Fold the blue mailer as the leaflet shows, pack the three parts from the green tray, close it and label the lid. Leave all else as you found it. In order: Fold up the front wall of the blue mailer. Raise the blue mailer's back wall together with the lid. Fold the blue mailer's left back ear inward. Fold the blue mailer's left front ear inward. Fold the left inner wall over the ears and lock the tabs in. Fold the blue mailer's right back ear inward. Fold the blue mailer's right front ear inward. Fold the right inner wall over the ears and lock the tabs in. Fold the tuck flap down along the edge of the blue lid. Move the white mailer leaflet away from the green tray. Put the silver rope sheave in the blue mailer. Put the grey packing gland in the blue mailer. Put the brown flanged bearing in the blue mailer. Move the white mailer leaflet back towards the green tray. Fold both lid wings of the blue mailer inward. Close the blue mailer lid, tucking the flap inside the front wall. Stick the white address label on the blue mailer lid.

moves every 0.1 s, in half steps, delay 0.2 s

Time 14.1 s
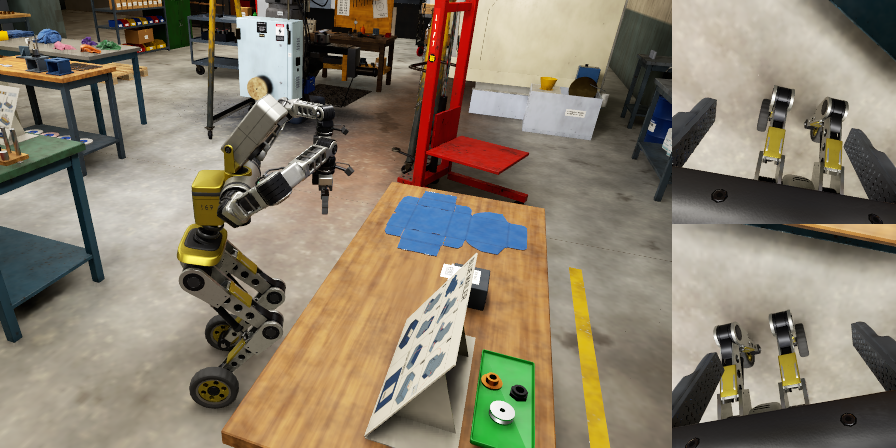C528 R501688642500600500506500400110e465645581 L498681726500600500506500400110e452639780

hold
R500498500 L500498500
R500490500e500490500 L500490500e500490500
R500478500e500478500 L500478500e500478500
R500468500e500468500 L500468500e500468500
R500462500e500462500 L500462500e500462500
R500454500e499458502 L500454500e501458498
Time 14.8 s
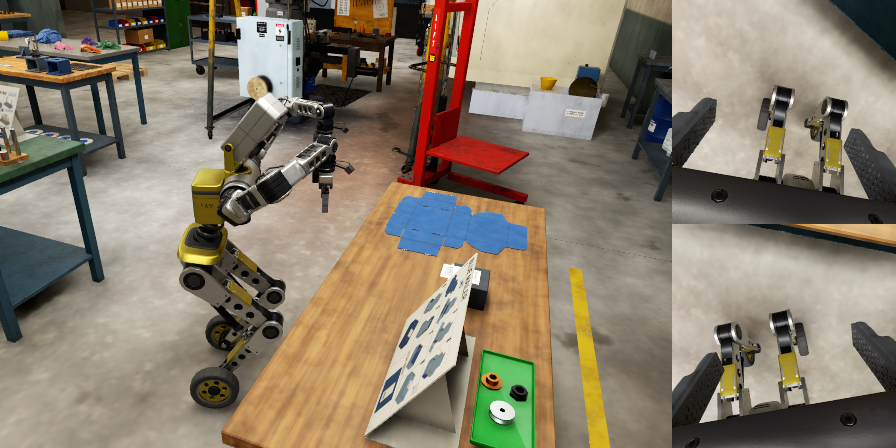C528 R501685642500600500506500400110e465643581 L498679726500600500506500400110e452637780

R500450500e499458502 L500452500e499458497
R500456500e499460502 L500456500e500460500
R500462500e500460500 L500460500e500462500
R500462500e500462500 L500462500e500462500
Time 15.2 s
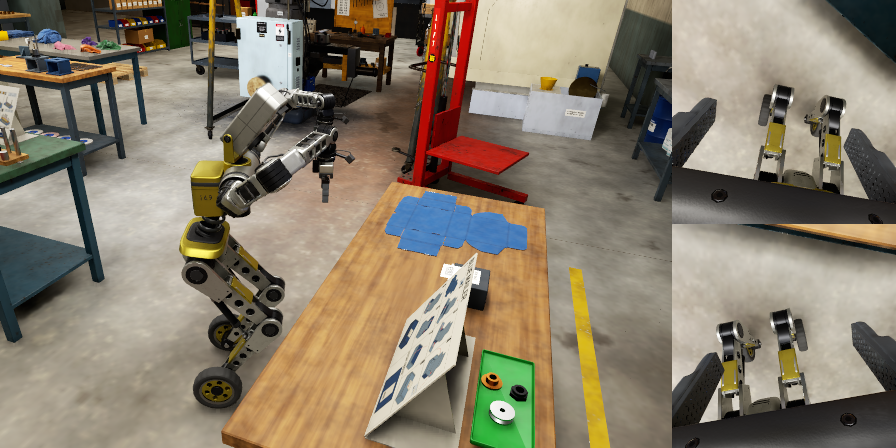C528 R501674642500600500506500400110e465632581 L498668726500600500506500400110e452626780

R500462500e500462500 L500464500e500462500
R500464500e501462498 L500464500e500462500
R500462500e500462500 L500462500e500460500
R500462500e500462500 L500462500e500462500
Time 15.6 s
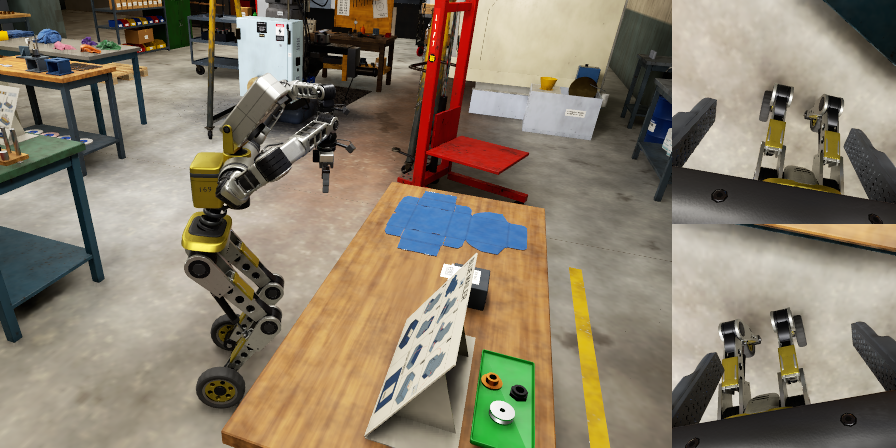C528 R501666642500600500506500400110e465625581 L498660726500600500506500400110e452619780

R500464500e500462500 L500464500e500462500
R500462500e500462500 L500462500e500462500
R500462500e500462500 L500462500e500462500
R500462500e500462500 L500460500e500462500
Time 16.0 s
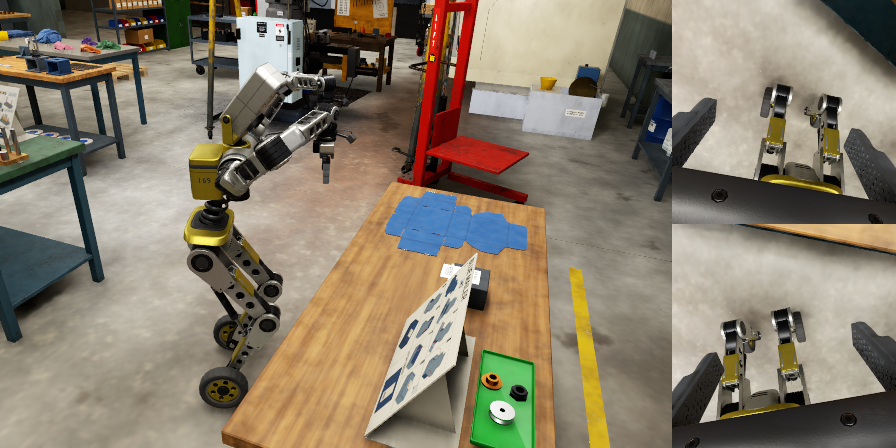C528 R501658642500600500506500400110e465617581 L498652726500600500506500400110e452611780

R500462500e500462500 L500460500e500462500
R500464500e501462498 L500464500e502462501
R500460500e500460500 L500462500e500460500
R500462500e500460500 L500462500e500460500
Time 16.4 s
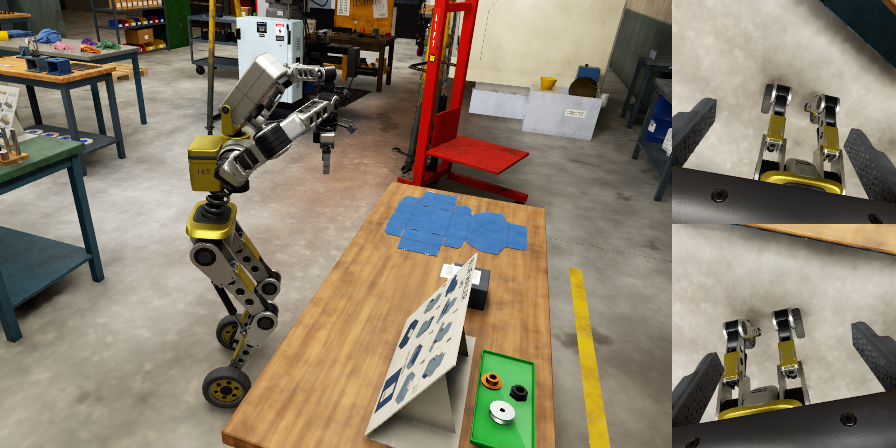C528 R501649642500600500506500400110e465608581 L498643726500600500506500400110e452602780

R500462500e500460500 L500462500e500460500
R500460500e500460500 L500460500e500460500
R500462500e500462500 L500462500e500462500
R500468500e501464498 L500468500e501464503
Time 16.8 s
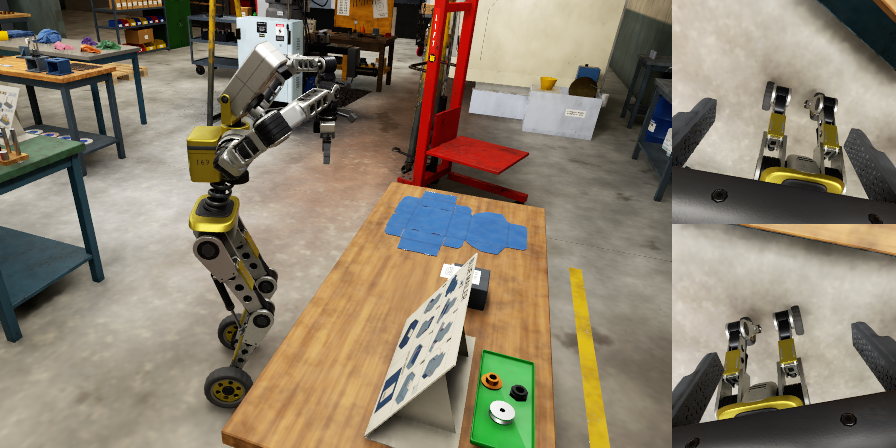C528 R501641642500600500506500400110e465599581 L498634726500600500506500400110e452593780

R500480500e502470496 L500480500e501470503
R500492500 L500492500
hold
hold
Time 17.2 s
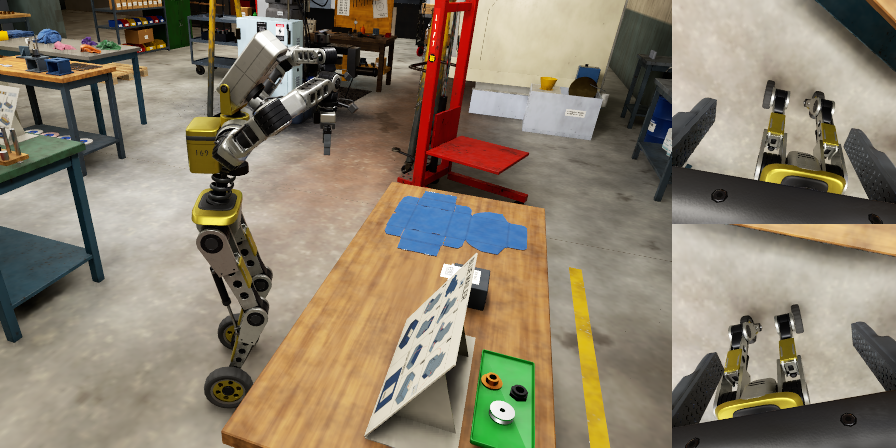C528 R501634642500600500506500400110e465591580 L498627726500600500506500400110e452585780

hold
hold
L500498500
B504500505
B512500516
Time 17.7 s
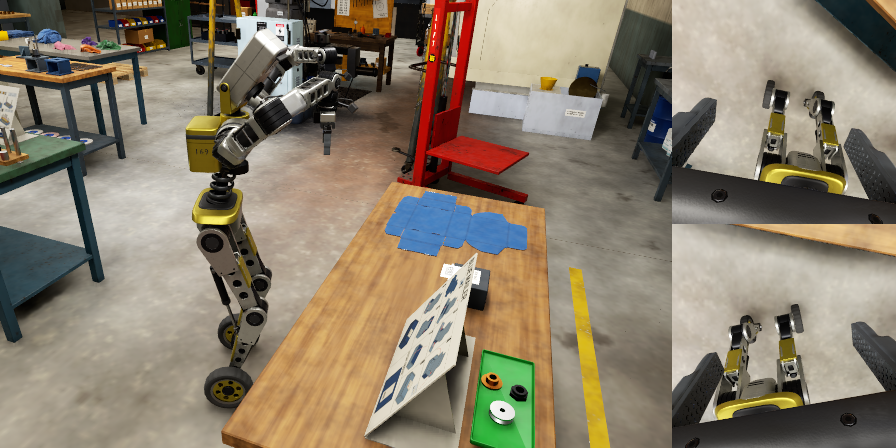C528 R501634642500600500506500400110e465591581 L498627726500600500506500400110e452585780

B523501530
B533501543
R505500504 L505502504 B541502554
L501500503 B547503563
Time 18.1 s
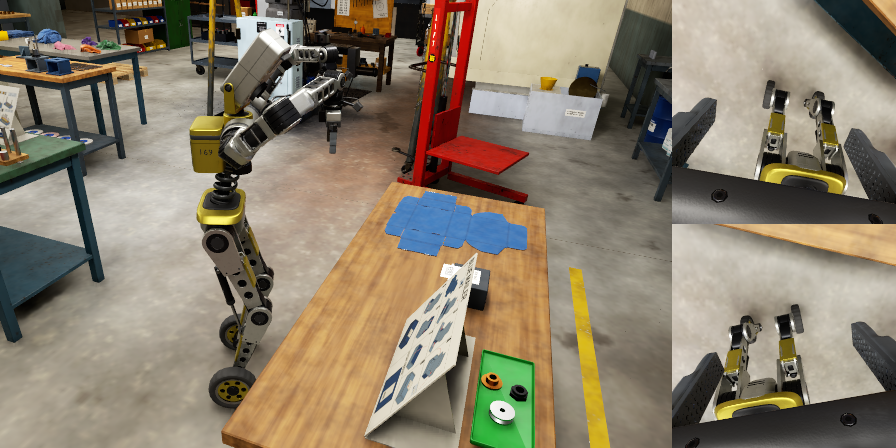C528 R507633646500600500511500401110e475591584 L500627730500600500511500401110e453585783

R501500503 B552503569
B554503571
B554503570
B551504567
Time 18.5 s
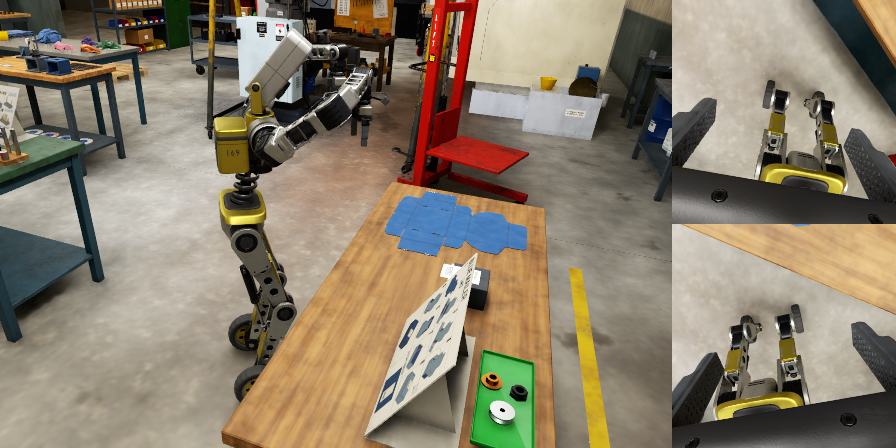C528 R533633669500600500529500404110e512591601 L510627750500600500529500404110e453585792

L497500501 B546503561
L497500501 B539502553
B530501542
B521501528
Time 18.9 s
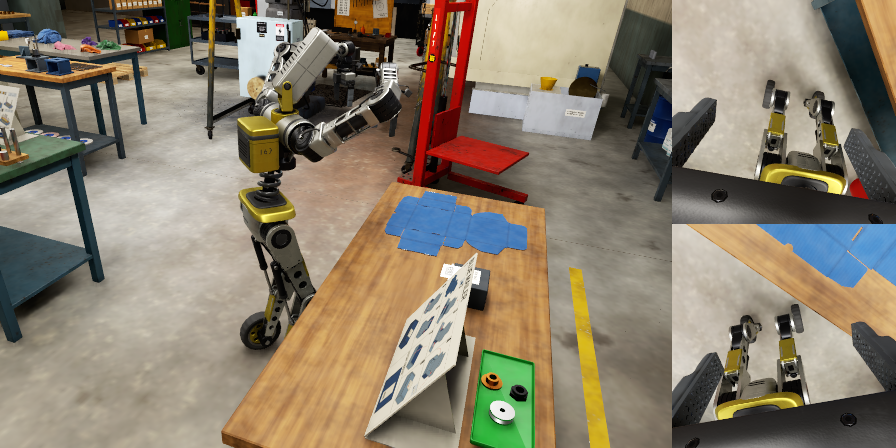C528 R557634703500600500550500413110e554591634 L516627776500600500550500413110e450585805

R497498497 L499498497 B510501514
B502500501
R498498495 B499500489
L500498496 B500500479
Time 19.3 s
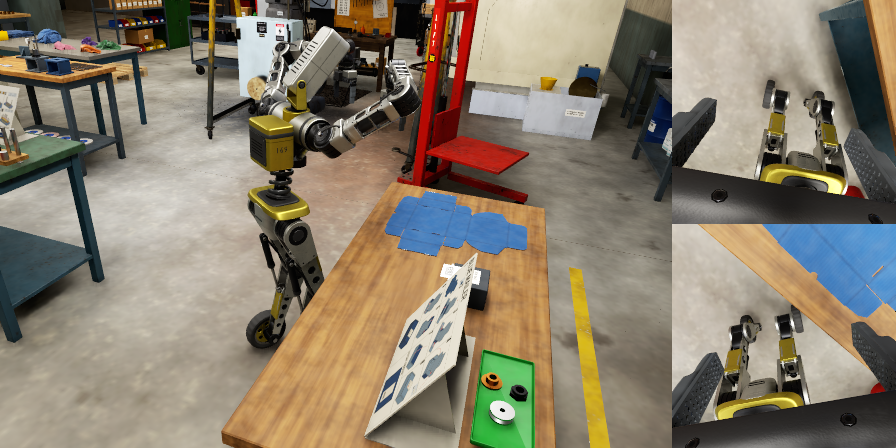C528 R563634714500600500556500417110e563591643 L517627785500600500556500417110e449585808

B501500469
B501500461
R501500498 L501500498 B501500452
B501500445
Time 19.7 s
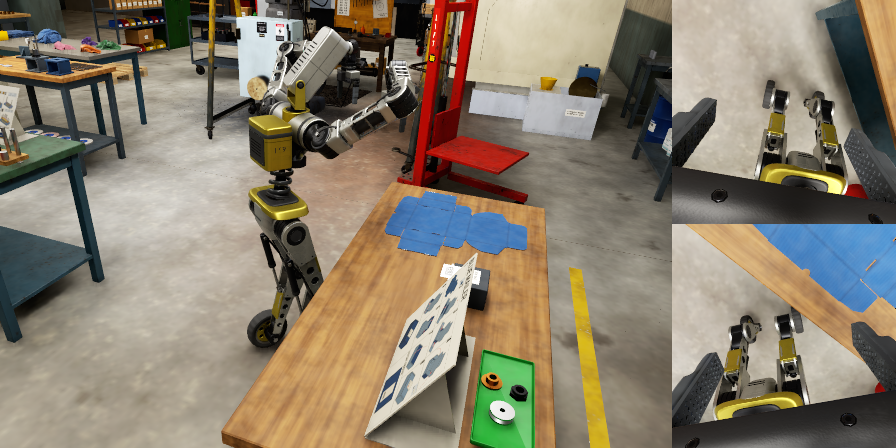C528 R563633708500600500551500414110e559591637 L521627781500600500551500414110e456585808

R501500498 B501500438
B501500432
B501500427
L501500498 B501500424
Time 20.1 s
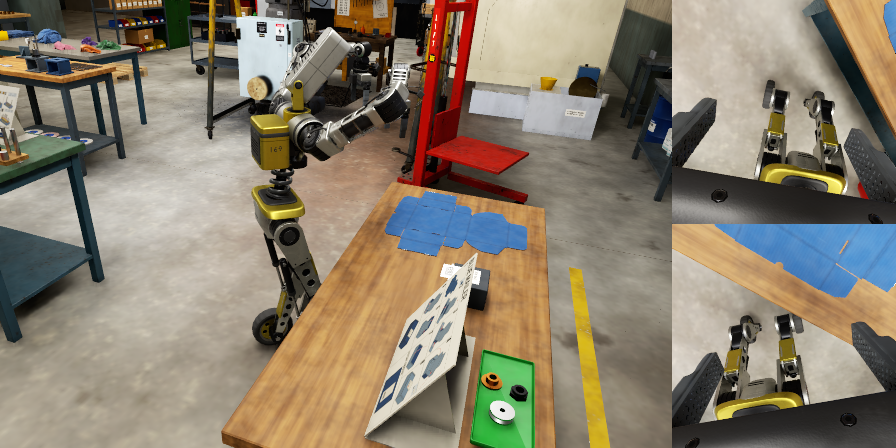C528 R563633688500600500534500406110e543591617 L537627768500600500534500406110e481585807

B501500423
B501500422
B501499422
B501499424
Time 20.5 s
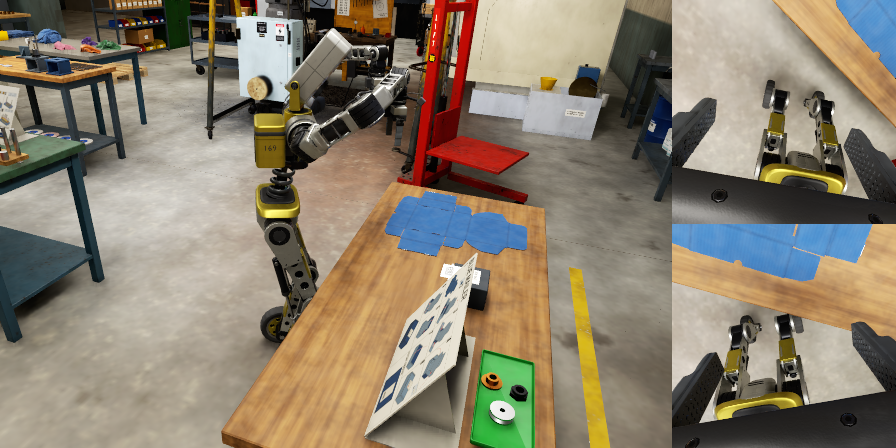C528 R559633668500600500514500401110e528591604 L550627751500600500514500401110e500585802

B501500428
B501501432
R499500502 B501500438
B501500445
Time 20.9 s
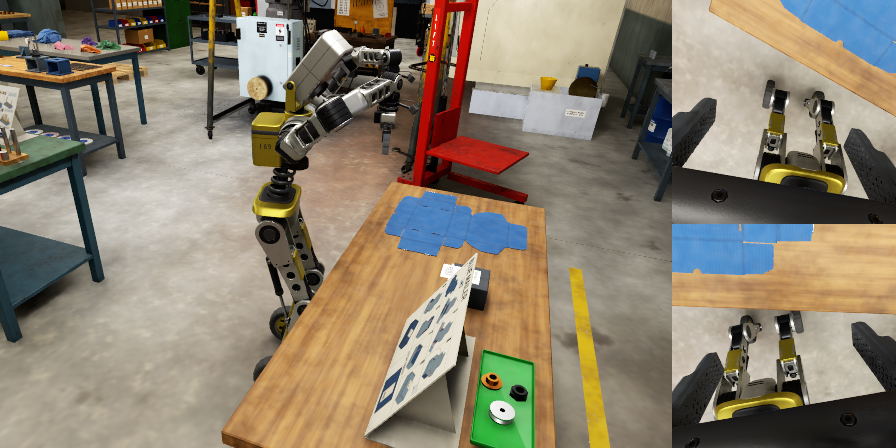C528 R550634646500600500490500400110e504591591 L560627729500600500490500400110e524585790

B501500452
B500500460
L501500503 B500500469
B500500479
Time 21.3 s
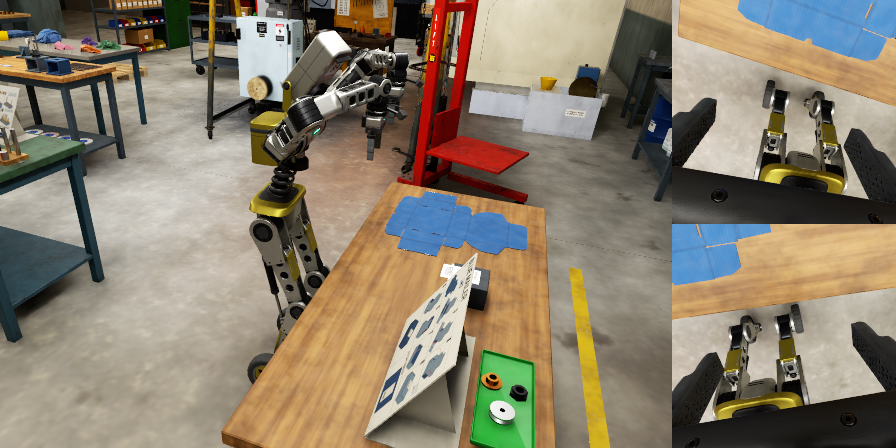C528 R538634631500600500471500404110e482591585 L564627710500600500471500404110e541585776

R502500501 L501500503 B500500489
R503500503
hold
hold
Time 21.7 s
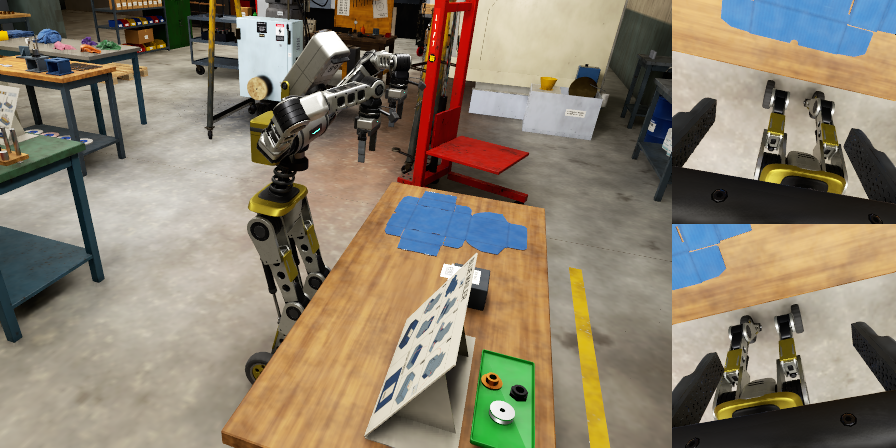C528 R534634627500600500466500406110e477591585 L565627705500600500466500406110e544585773

hold
hold
L499502497
L499504493497498503500
L496508485493494506500
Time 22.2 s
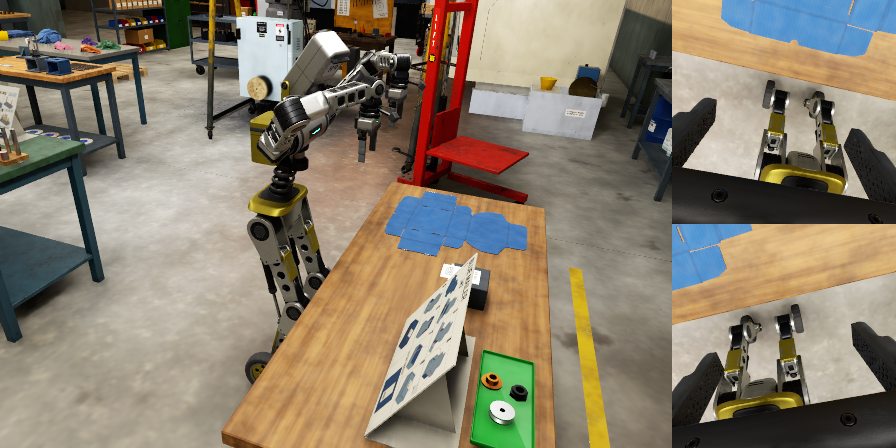C528 R535634627500600500466500406110e477591585 L565627705500600500466500406110e544585773

L493512477488492508500
L490514469484490511500e515518500
L488516464483486514500e520524500
L484518456479482517500e522526499
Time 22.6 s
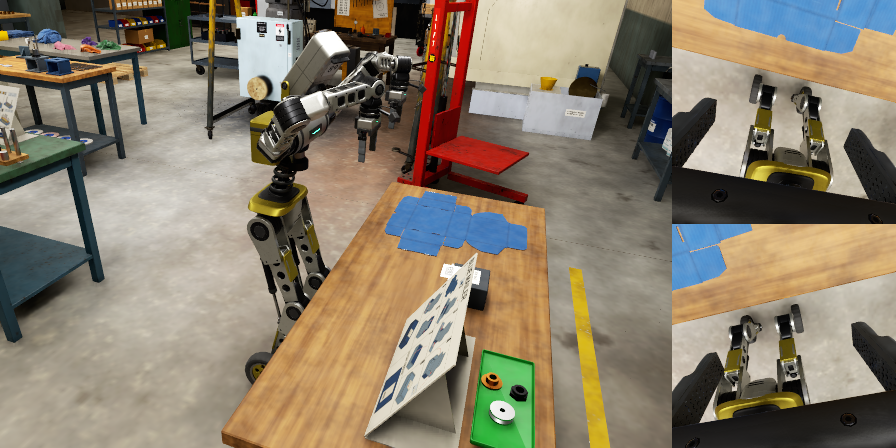C528 R535634627500600500466500406110e477591585 L563630700494599491472490405110e547588773

L481516448478478521500e524528500
L479514445475474526500e526534501
L476510441473472532500e525538502
L475506439470468537500e526544505
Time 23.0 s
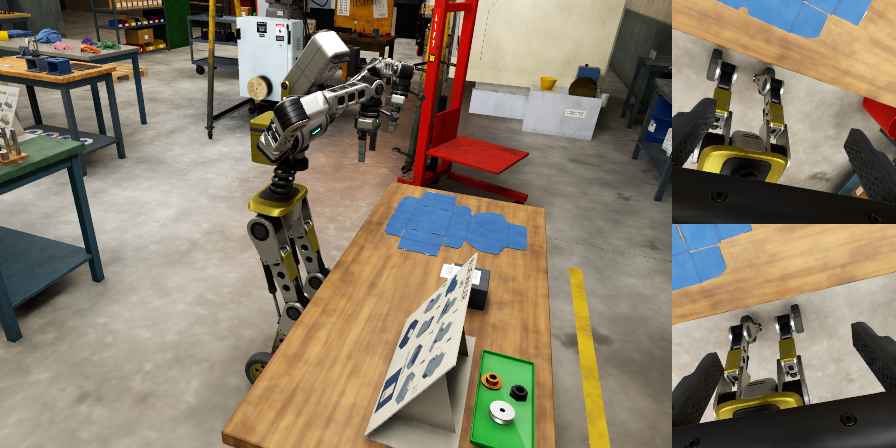C528 R535633627500600500466500406110e477591585 L559633689481594473491471405110e552594773

L474498436472464544500e526548505
L476490435473460551500e526554505
L483482435472456558500e524558506
L491474441474454565500e519560511
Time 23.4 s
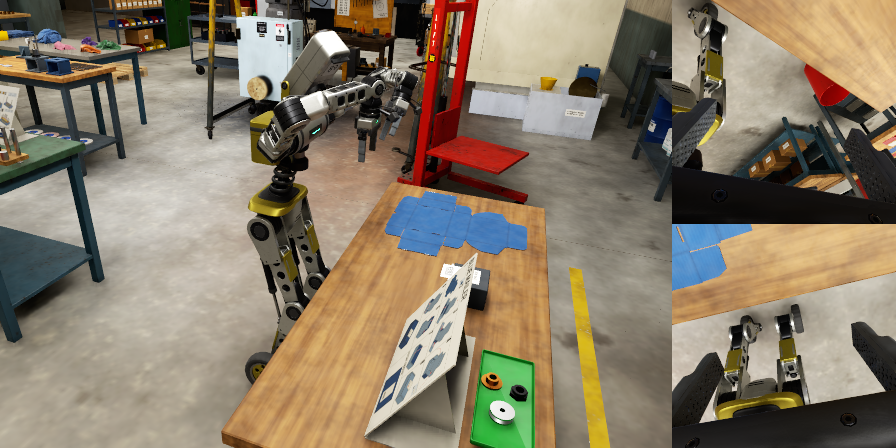C528 R535634627500600500466500406110e477591585 L553633675464577447529455415110e558604773

L501468448477452573500e517562510
L512462453478452580500e515566511
L528458462479450587500e510574517
L543458471481452592500e505574518
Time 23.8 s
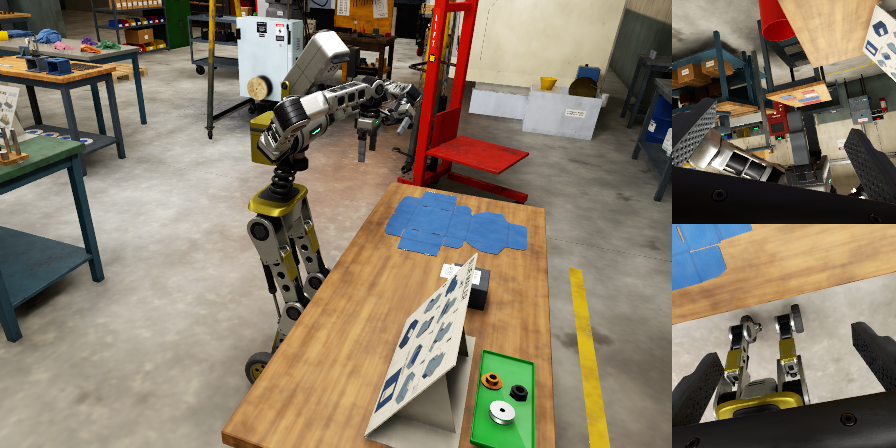C528 R535633627500600500466500406110e477591585 L553627664455546423572468439110e561614775

L562462484481454597500e500574520
L579470495481454603500e494572519
L593480508481456607500e488572521
L607494521480458609500e484568521
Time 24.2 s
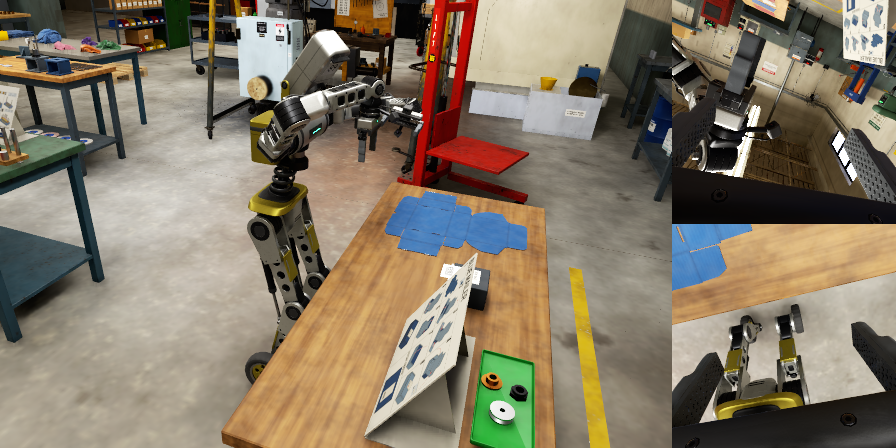C528 R535634627500600500466500406110e477591585 L567618659473500404591534475110e562634780

L615512536478458610500e479564523
L618534550475458611500
L620552564470458612500
L615570577468458608500
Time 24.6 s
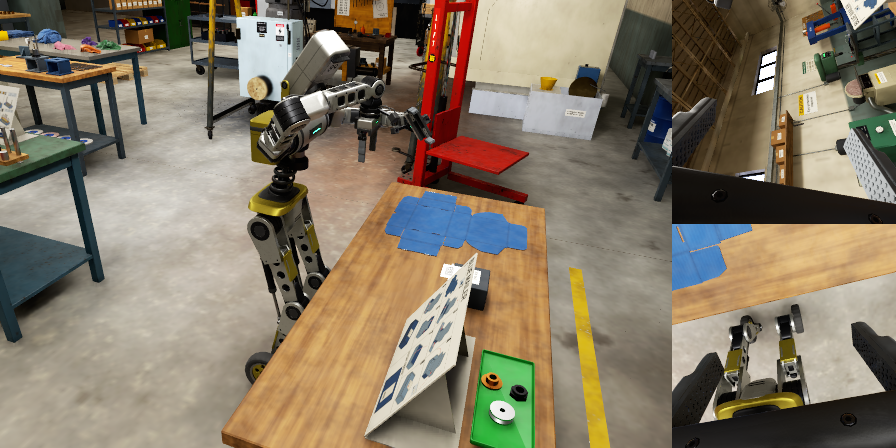C528 R535634627500600500466500406110e477591585 L588619665510480403548586487110e559645783

L605588588467458604500e463550530
L594604598465456600500e462538531
L578614605462452595500e460534531
L560622612463448589500e459530528
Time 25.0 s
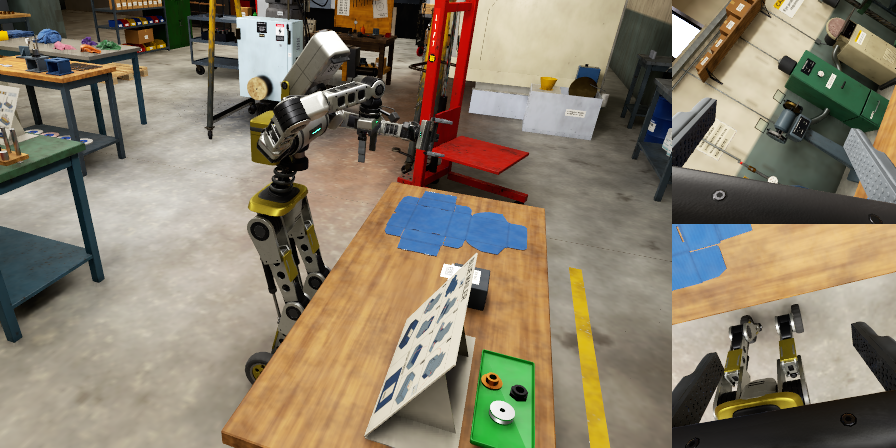C528 R535634627500600500466500406110e477591585 L613636683556486419477592468110e551657790

L541626614464446582500
L524626618463444580500
L513618613461440574500
L507596593459438567500
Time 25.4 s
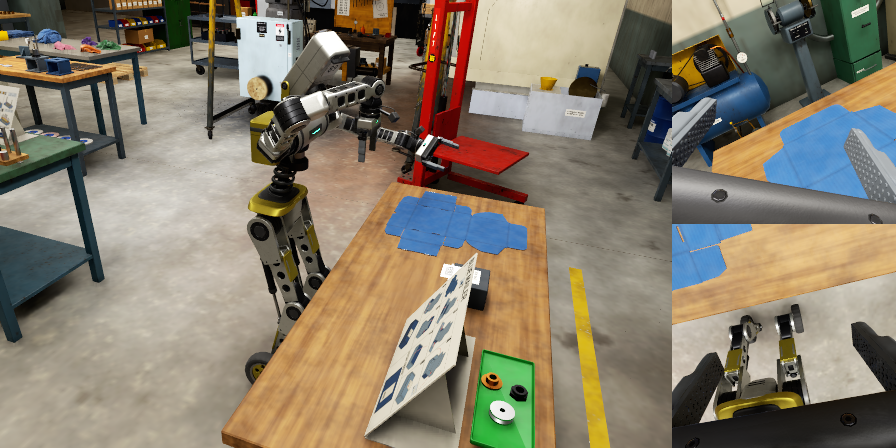C528 R535633627500600500466500406110e477591585 L625667711585520452448542425110e540664798

L500574564459442558500
L496556540460448552500
L491546520463452549500
L486536507466458546500
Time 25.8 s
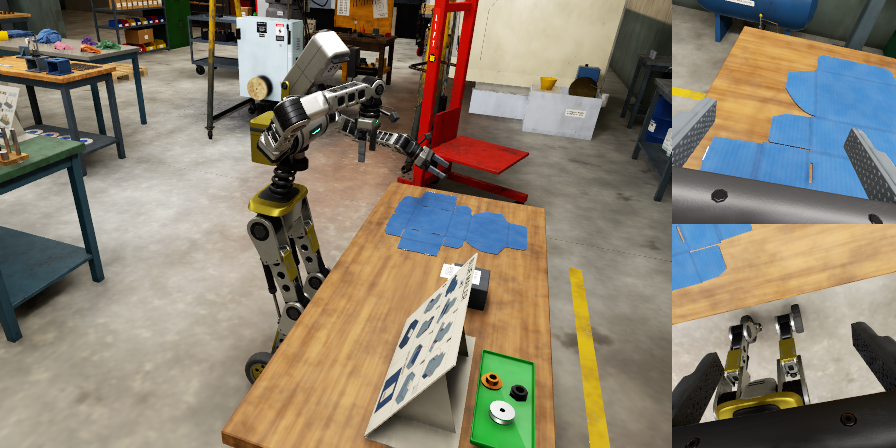C528 R535634627500600500466500406110e477591585 L625684726585547477474500404110e537668798

L480532496471464542500
L474528491474470539500e512526464
L471522487478474536500
L471520487481478533500
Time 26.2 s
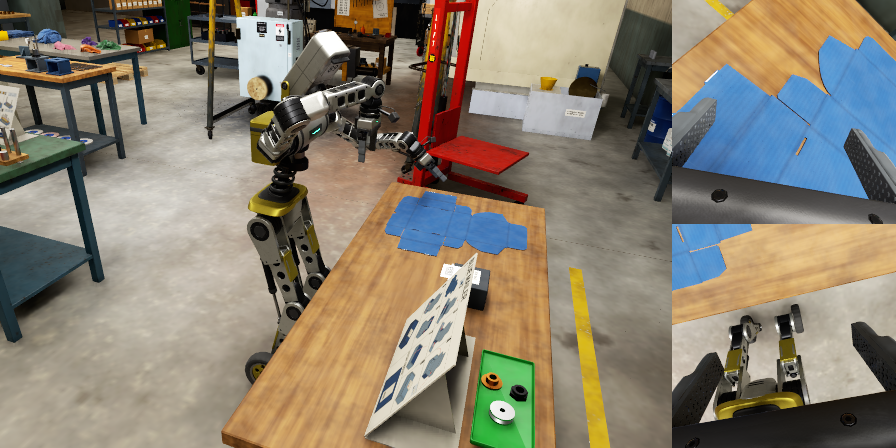C528 R535634627500600500466500406110e477591585 L622692727571569486509472404110e541673791

L473516486484482530500
L475512487487484525500
L477508488491488520500
L481506489493492516500
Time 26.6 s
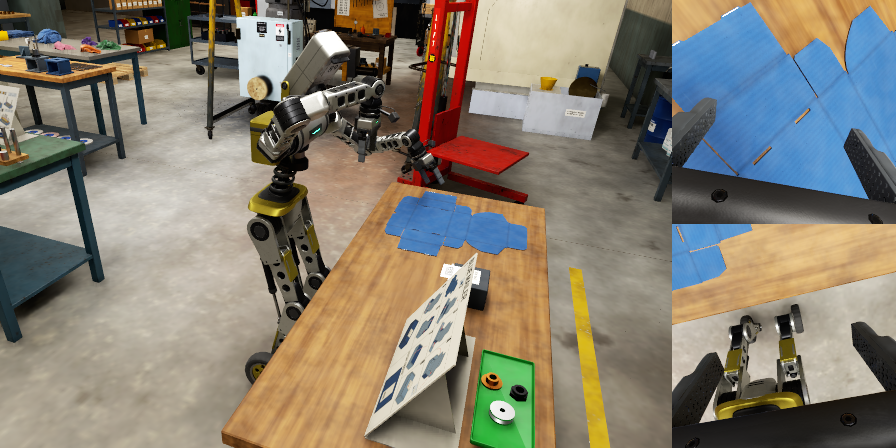C528 R535634627500600500466500406110e477591585 L615696724554583486532464412110e543677784

L486504492494494513500
L493502497497496507500
L496500498498498504500
hold
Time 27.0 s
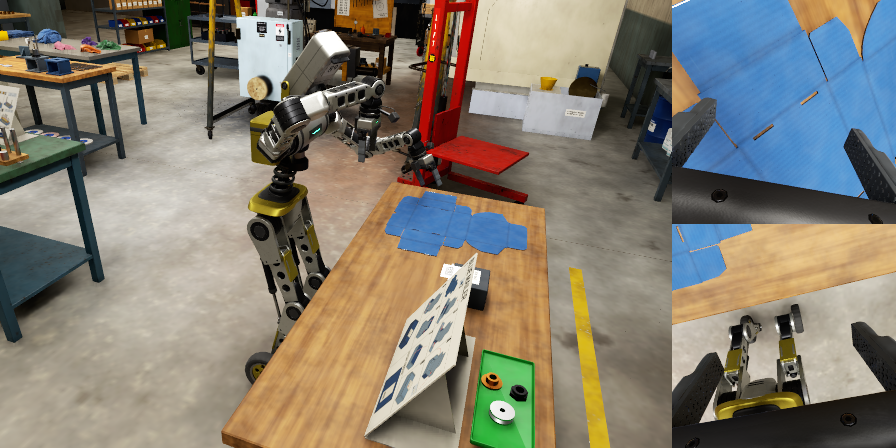C528 R535634627500600500466500406110e477591585 L611697722545588484542464417110e544679781

hold
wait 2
R506502501500504500500
R513504499499510497500
R522506499498514495500e514504502
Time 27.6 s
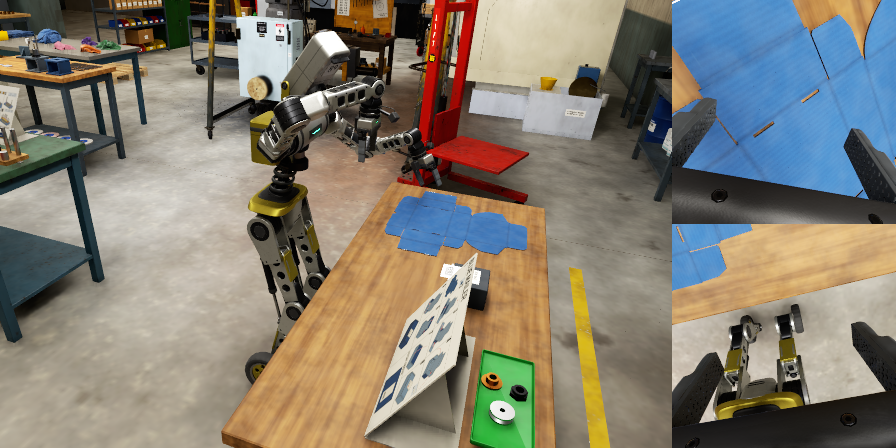C528 R535634627500600500466500406110e478591585 L611697722544588484542464417110e544679781

R529508500496520494500e521506503
R538512499497526492500e525506507
R548514501496532489500e529508508
R554518502497536488500e535510509
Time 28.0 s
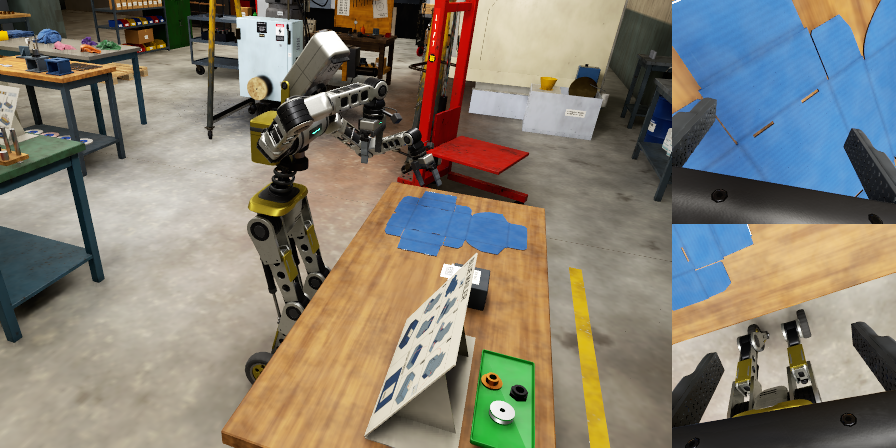C528 R539635627503600498456500410110e480592586 L611697722544588484542464417110e544678781

R560520502498540486500e539514511 Le497504497
R567522506498544484500e543518512
R573526508501548483500e546522514
R577530510503552479500e548524515
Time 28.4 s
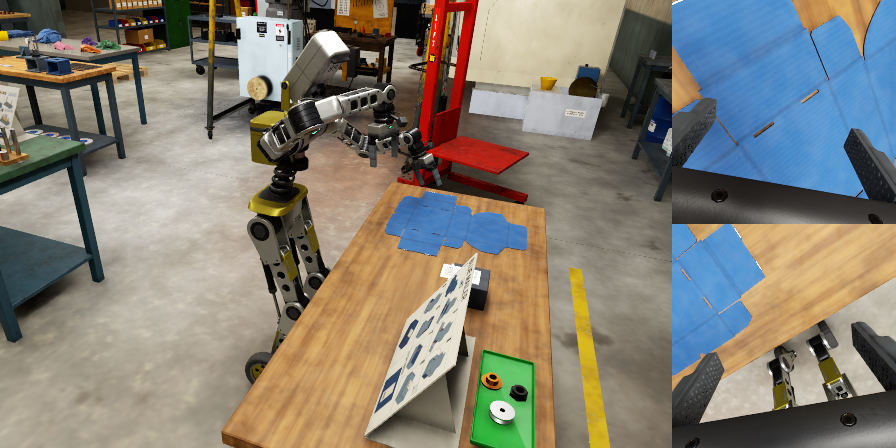C528 R551639627511599494433503426110e488594588 L611697722544588484542464417110e544679780

R578532512506554476500e547528517 L500500500
R580536516509554475500e548534519
R583538521511556474500e551538523
R583542526514558473500e551542523
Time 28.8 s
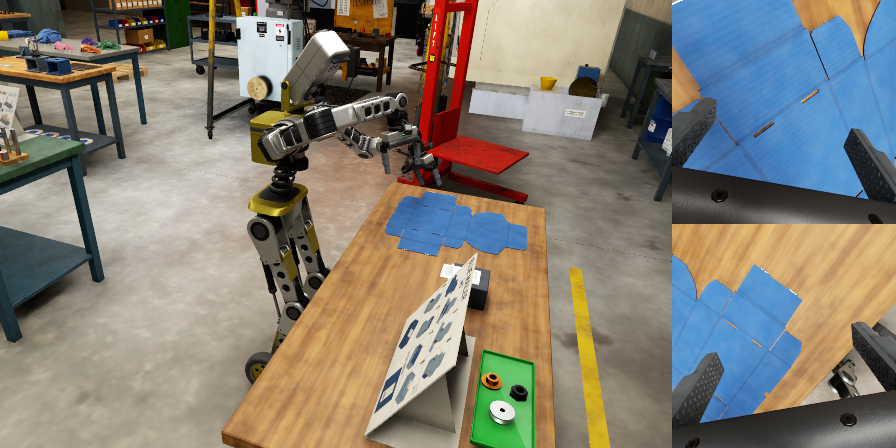C528 R568645629522597490411515457110e499599591 L611697722544588484542464417110e544679780

R579544528518558473500e550548524
R578548532521556472500e547552527
R574550535523556473500e544554530
R571550538527556473500e541558531
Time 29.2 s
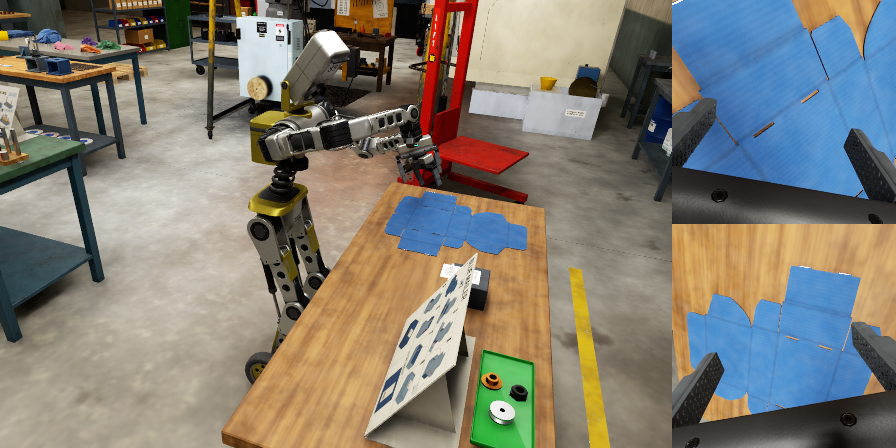C528 R586654635535593487406535501110e510609597 L611697722544588484542464417110e544679780

R565552542531554474500e536560531
R558554543533552475500e532562532
R553554543532550477500e527562534
R547552543534548478500e522556534
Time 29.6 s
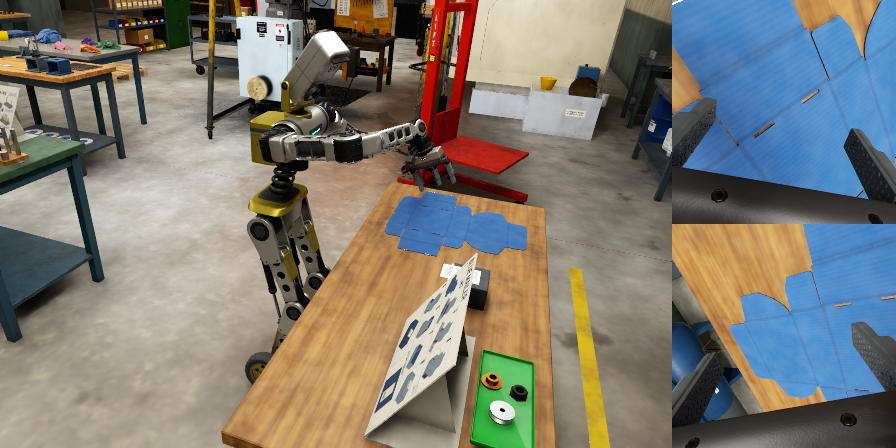C528 R602666643547587488425547547110e520621604 L611697722544588484542464417110e544679780

R540550544535546480500e518554534 Le501504498
R533548543534544482500e515552535
R528548541533540484500e511550533
R522546538532536486500e505552528
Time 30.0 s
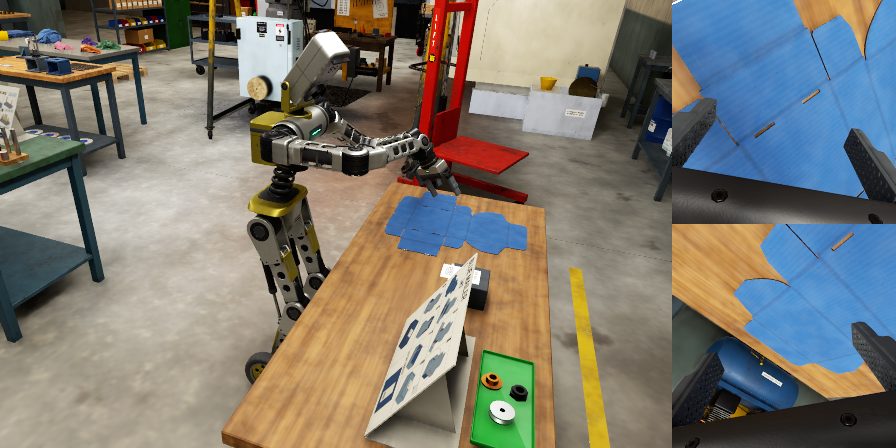C528 R613679654557581490461538584110e526637614 L611697722544588484542464417110e544680780

R519542537530532487500
R514538532526528490500
R511532529524524491500
R508528526521522492500
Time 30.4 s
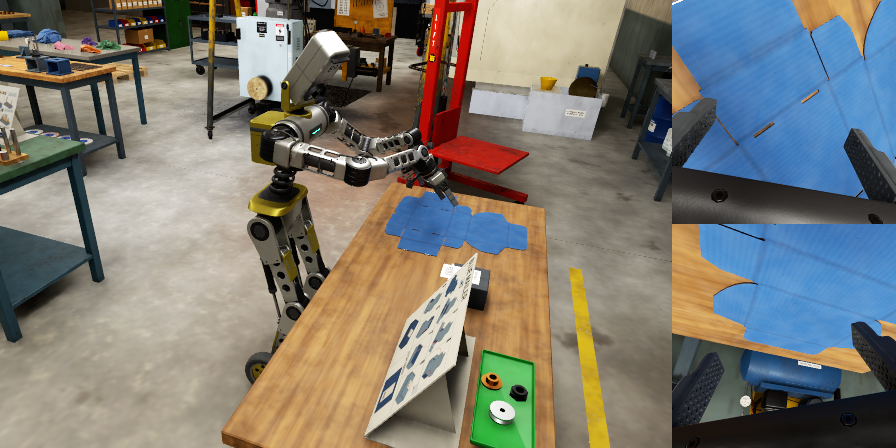C528 R617688661563578492486521597110e527645619 L611697722544588484542464417110e544679780

R505524519518518495500
R503518517515512496500
R502514510510510498500e496520509
R501508507505506498500
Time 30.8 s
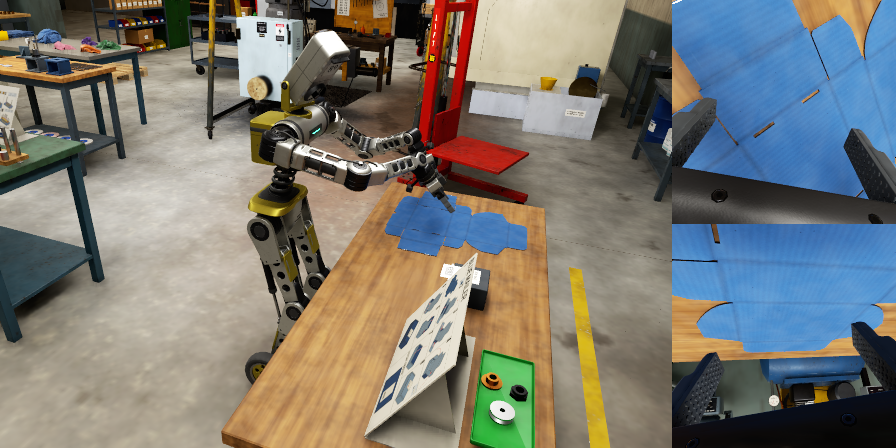C528 R619694667566575494503505600110e527651624 L611697722544588484542464417110e544679780

hold
R500500500500500500500
hold
hold
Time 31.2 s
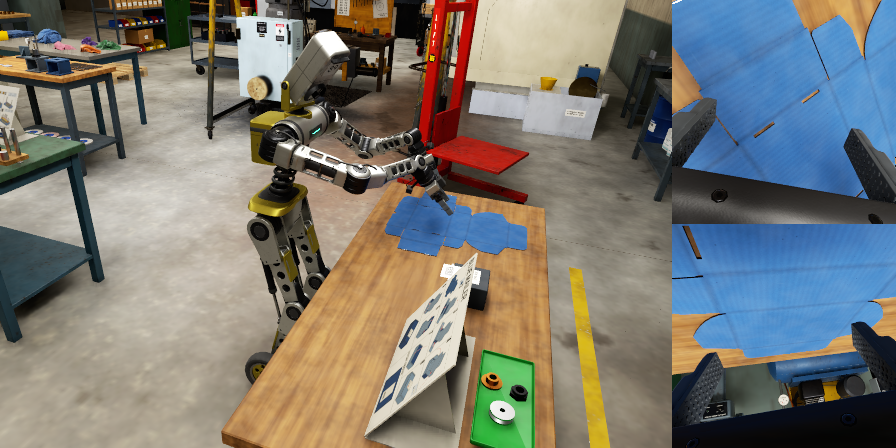C528 R620696669567574495508500600110e527653626 L611697722544588484542464417110e544679780

R503506499500500500460 L504506500500500500460
R508512497500500500460 L508514497500500500460
R513522495500500500460 L513524495500500500460
R518532495500500500460 L518532495500500500460
R520536494500500500460 L520536494500500500460
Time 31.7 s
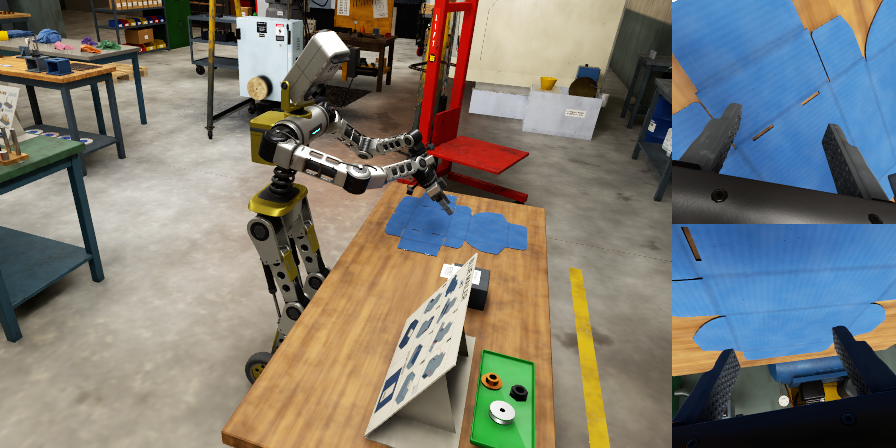C528 R621698668567574495508500600070e527654627 L612699722544588484542464417070e544680779

R520534494500500500460 L521536492500500500466
R521536492500500500460 L520534494
R519536491500498500460 L520534494
R516534494500498500470 L518536495
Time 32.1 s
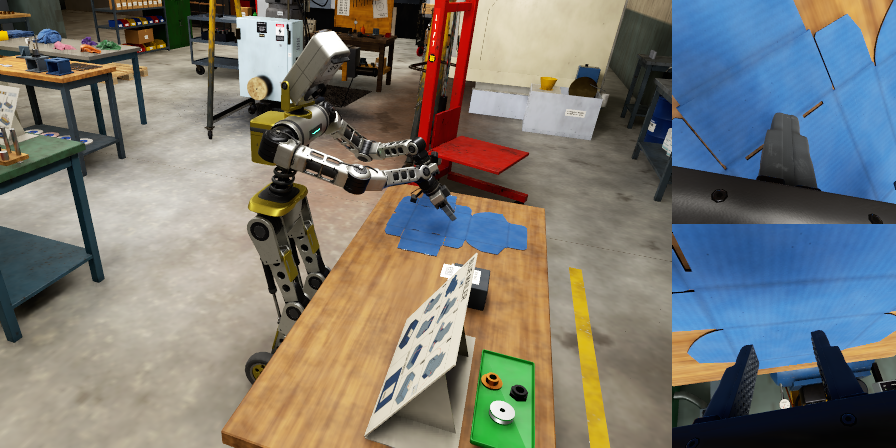C528 R625706667567574495508500600032e527656631 L617707720544588484542464417000e544682777

R513532495 L513534495
R509532500 L508530497
R504528500 L503528499
R501520498 L500522500
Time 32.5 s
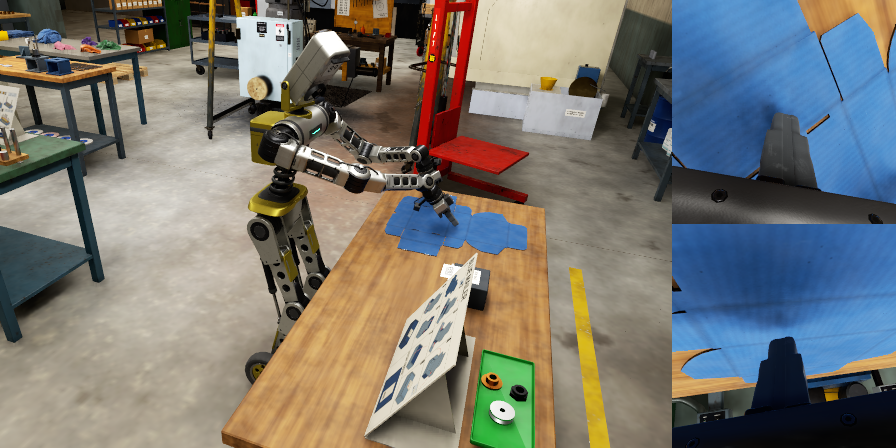C528 R629713665566575495507500600000e528658638 L620714719544588484542464417000e544683774

R501512498 L500512500
L500510500
R499506502
hold
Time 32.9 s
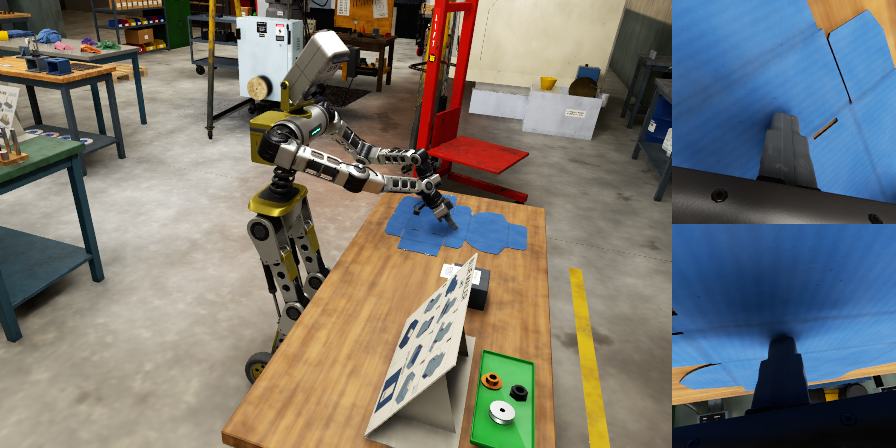C528 R629717665567574495507500600000e527659642 L621717719545588484542464417000e543684774

hold
hold
R493504501500502504500 L496508500502502501500
R470506500502504514500 L476508500502504501500
R442508498504506526500 L452508501499506502500
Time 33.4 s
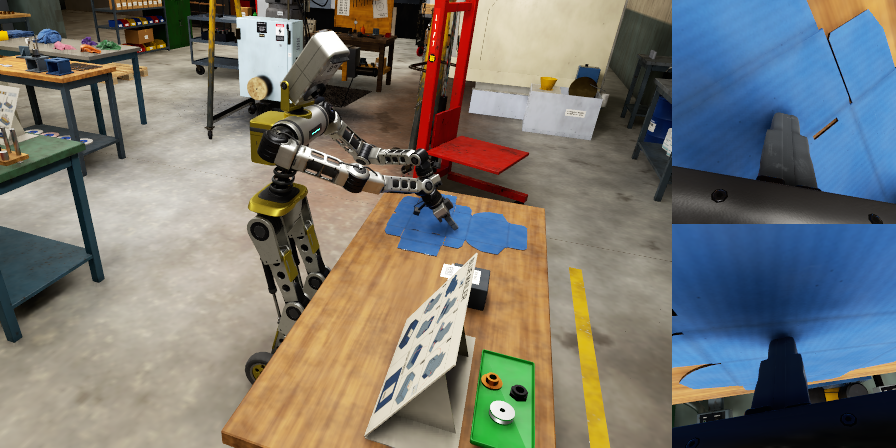C528 R629717665567574495507500600000e527659642 L621717719545588484542464417000e543684774

R423508497505508533500 L435508500499508502500
R416510498504508535500 L428510499501508503500
R414510497504508535500 L428510501501508503500e469500536
R414510497505508537500 L428510501500510504500
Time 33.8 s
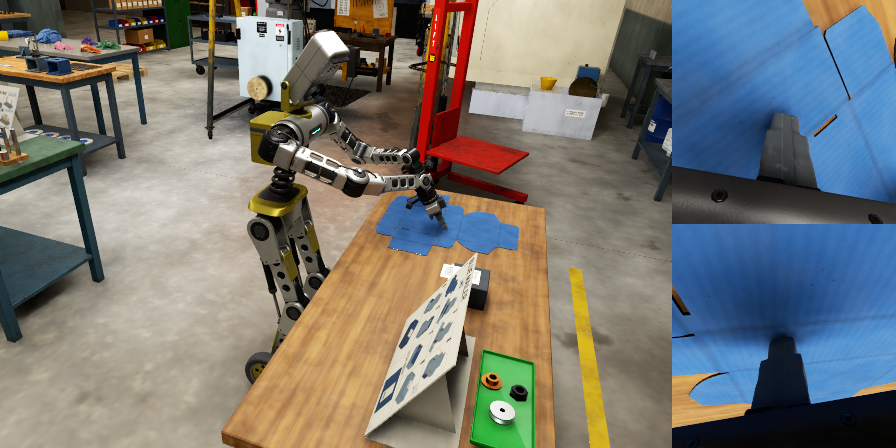C528 R616717665552585494512499599000e527660633 L610717719545587482537463415000e538686779

R417508496505508537500 L429510502500510504500
R420508498504508535500 L432508501501508503500
R435508498503508528500 L443510501503506503500
R455506498503504519500 L461506500502504505500
